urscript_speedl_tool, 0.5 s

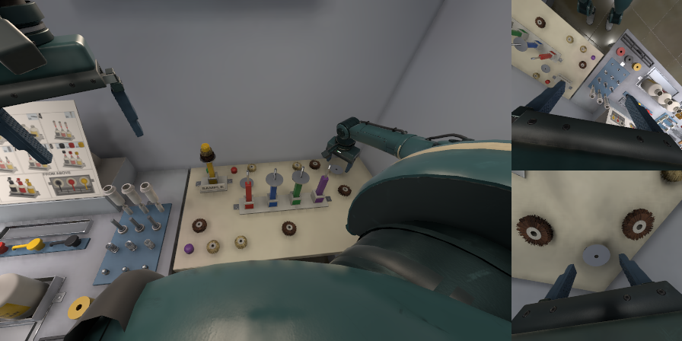R 352 568 567, 19 97 16, -67 0 75, 79. L -242 173 223, 0 100 0, -85 0 -52, 110. Base. Head -31 47. Camera 621, 0 73 68, 100 0 0

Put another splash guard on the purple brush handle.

speedl(in_tool([0.002, -0.001, 0.064, 0.00, 0.00, 0.00]), a=5) # right
rq_move(72) # right
speedl(in_tool([0.000, 0.000, 0.000, 0.00, 0.00, 0.00]), a=5) # left
rq_move(0) # left
set_base([0.000, 0.000, 0.000])
set_head([0.00, 0.00])
